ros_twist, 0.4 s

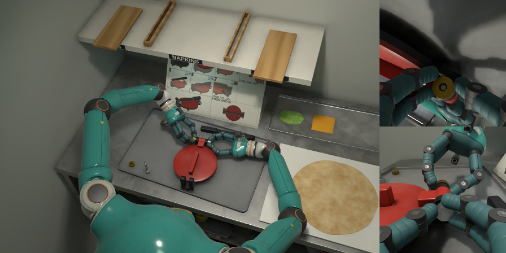R 541 89 45, -18 98 -10, 98 18 0, 6, tips 0 -13 145, 12 7 145, -12 13 146. L 527 168 43, -28 -78 -56, 92 -5 -40, 17, tips 0 20 145, 12 -13 146, -12 -16 147. Base. Camera -311 -379 1374, 52 34 -78, 47 -88 -7

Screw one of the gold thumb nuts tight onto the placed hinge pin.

right_twist: {linear: {x: 0.000, y: 0.000, z: 0.000}, angular: {x: 0.00, y: 0.00, z: 0.00}}
right_gripper: {position: 0.000}
right_thumb: {thumb_x: 0.000, thumb_y: 0.000, thumb_z: 0.000}
right_index: {index_x: 0.000, index_y: 0.000, index_z: 0.000}
right_middle: {middle_x: 0.000, middle_y: 0.000, middle_z: 0.000}
left_twist: {linear: {x: -0.001, y: 0.000, z: 0.002}, angular: {x: 0.07, y: -0.38, z: 0.00}}
left_gripper: {position: 0.000}
left_thumb: {thumb_x: 0.000, thumb_y: -0.049, thumb_z: -0.022}
left_index: {index_x: 0.000, index_y: 0.034, index_z: -0.015}
left_middle: {middle_x: 0.000, middle_y: 0.026, middle_z: -0.015}
cmd_vel: {linear: {x: 0.000, y: 0.000}, angular: {z: 0.000}}
